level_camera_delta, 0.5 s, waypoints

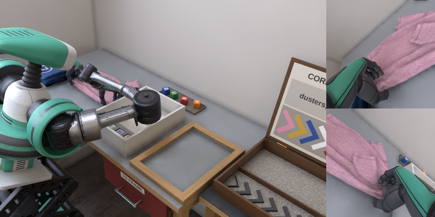R -226 848 1303, 0 100 2, 70 -1 71, 40, tips 15 19 125, 21 74 126, 4 74 125, -12 74 121, -28 76 109. L -414 848 1493, 0 100 -1, -71 -1 -71, 40, tips 15 -19 124, 21 -74 125, 4 -74 125, -12 -74 122, -28 -76 109. Base. Camera 873, 1 56 83, 100 -2 0

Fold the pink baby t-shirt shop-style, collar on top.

R500477501500501499499t500500500i500499500m500500500r500501500l500500500 L500478500501500499499t500500500i500500500m500500499r500500500l500500500 B500500501
